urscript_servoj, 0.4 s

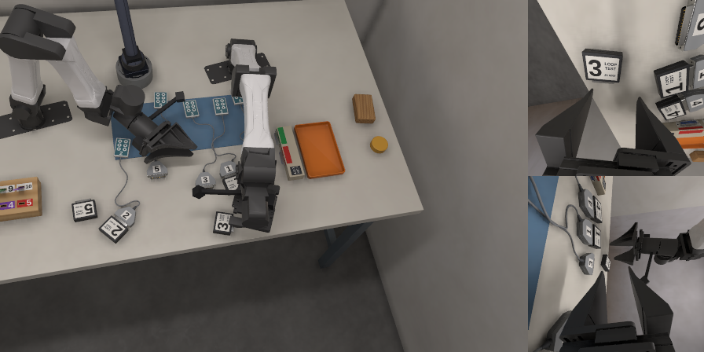R joints 58 13 152 -63 118 90, 325 52 889, 85 49 -19, 12 18 98, 40. L joints 21 57 36 84 99 74, 512 114 845, 9 14 -99, -81 59 0, 72. Camera 887 -165 1984, -35 30 -89, 39 91 15
servoj([1.0176, 0.2217, 2.6578, -1.0937, 2.0562, 1.5775]) # right
rq_move(119) # right
servoj([0.3611, 0.9994, 0.6276, 1.4745, 1.7343, 1.2994]) # left
rq_move(10) # left

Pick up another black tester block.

servoj([0.4034, 1.0812, 0.4766, 1.5651, 1.7415, 1.4452]) # left
